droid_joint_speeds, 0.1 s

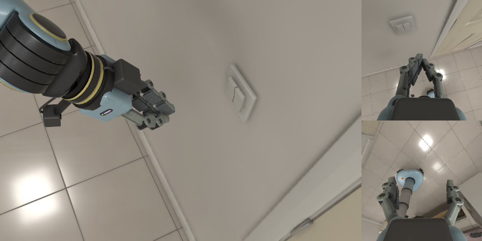R joints 29 0 86 0 -115 0, 516 -241 1100, 0 0 -100, 0 -100 0, 104. L joints -11 80 116 40 -67 63, 458 550 1232, 53 35 -77, 48 -88 -7, 0. Torso joints 705. Camera 553 272 1715, -11 50 -86, 94 33 7

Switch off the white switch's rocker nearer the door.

[0.00, 0.00, -0.01, 0.01, 0.00, 0.00, 0.00, 0.19, -0.84, -0.17, -1.20, -0.12, 0.06, 1.00, 0.000]
